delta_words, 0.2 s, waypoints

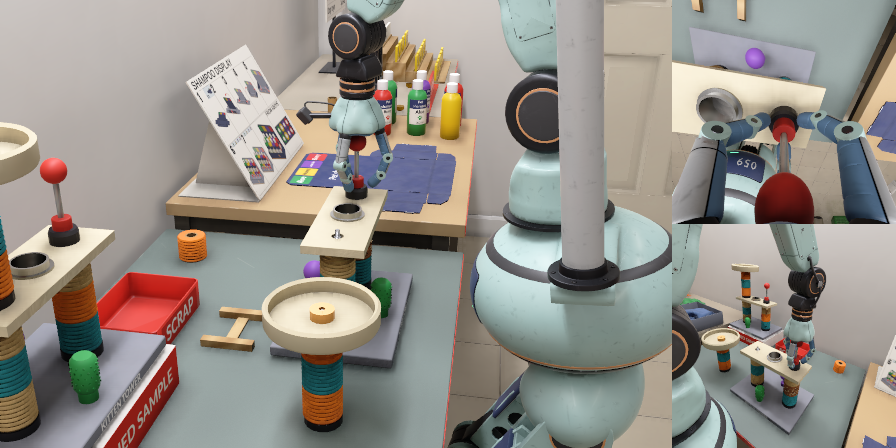R 35 475 1274, 0 100 0, 53 0 85, 36, tips 0 -26 147, 23 13 147, -23 13 147. Base. Camera 706, 0 40 92, 100 0 0

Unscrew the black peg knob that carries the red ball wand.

R right 0 cw 27 open 1t500500500i500501500m500500500 B500500500
